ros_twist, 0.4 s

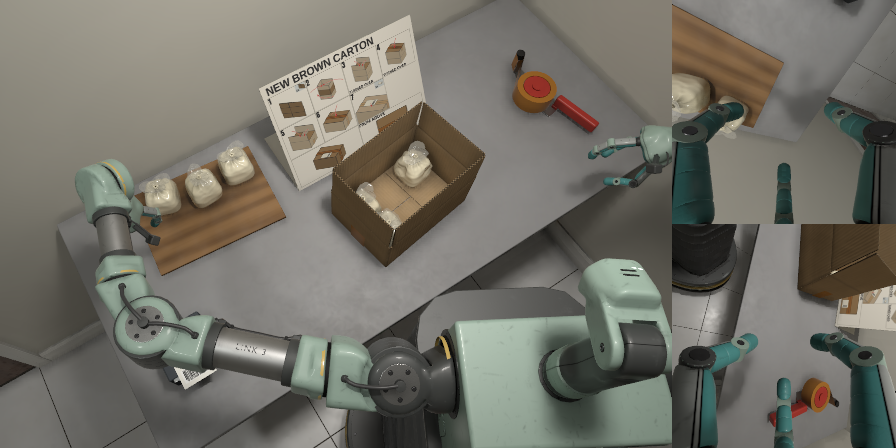R 518 -321 210, 11 63 -77, 92 22 32, 66, tips 0 -41 147, 36 21 147, -35 20 146. L 393 732 218, 7 21 -98, -99 14 -4, 100, tips 0 58 147, 50 -29 147, -50 -29 147. Base. Camera -61 309 1252, 40 -2 -92, -4 -100 0

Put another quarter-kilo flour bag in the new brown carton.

right_twist: {linear: {x: 0.000, y: 0.000, z: 0.000}, angular: {x: 0.00, y: 0.00, z: 0.00}}
right_gripper: {position: 0.067}
right_thumb: {thumb_x: 0.000, thumb_y: 0.000, thumb_z: 0.000}
right_index: {index_x: 0.000, index_y: 0.000, index_z: 0.000}
right_middle: {middle_x: 0.000, middle_y: 0.000, middle_z: 0.000}
left_twist: {linear: {x: -0.006, y: 0.062, z: -0.024}, angular: {x: 0.00, y: -0.13, z: 0.44}}
left_gripper: {position: 0.100}
left_thumb: {thumb_x: 0.000, thumb_y: 0.000, thumb_z: 0.000}
left_index: {index_x: 0.000, index_y: 0.000, index_z: 0.000}
left_middle: {middle_x: 0.000, middle_y: 0.000, middle_z: 0.000}
cmd_vel: {linear: {x: 0.000, y: 0.000}, angular: {z: 0.000}}
